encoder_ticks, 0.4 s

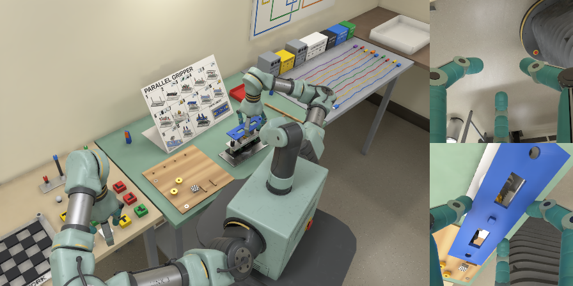R joints 57 83 -39 124 -135 136 3, 332 -434 138, 0 -1 -100, -97 26 0, 66, tips 0 -46 146, 32 22 146, -33 22 146. L joints 140 61 -108 116 -105 131 -83, 354 321 298, 0 0 -100, 0 -100 0, 50, tips 0 33 147, 29 -16 147, -29 -17 146. Torso joints 282. Base. Camera -174 647 1130, 39 -63 -67, -84 -55 3
2695,2996,1601,3454,511,3598,2081,66,0,-46,146,32,22,146,-33,22,146,3640,2747,822,3366,853,3536,1107,50,0,33,147,29,-16,147,-29,-17,146,282,0,0,2048

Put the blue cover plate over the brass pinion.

2678,2999,1608,3452,530,3570,2097,51,0,-34,145,26,15,144,-26,15,144,3640,2747,822,3366,853,3536,1107,51,0,33,147,29,-16,147,-29,-17,146,282,0,0,2048
